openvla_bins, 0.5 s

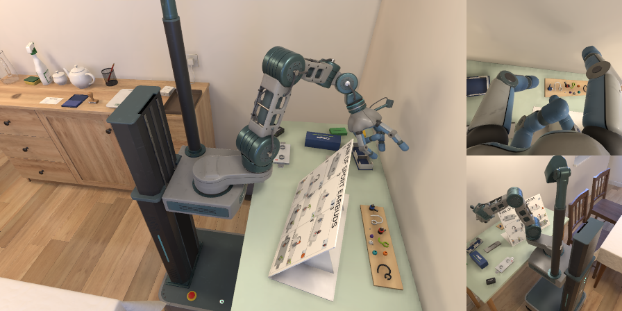R 503 -16 1002, 47 87 13, -74 47 -48, 34, tips 0 -26 157, 93 0 158, 0 26 157, 24 0 99. Base. Camera 864, -5 -75 -66

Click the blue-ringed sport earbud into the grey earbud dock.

126 207 127 132 179 172 54 128 128 128 128 128 128 128 128 128 128 128 128 128 128 128
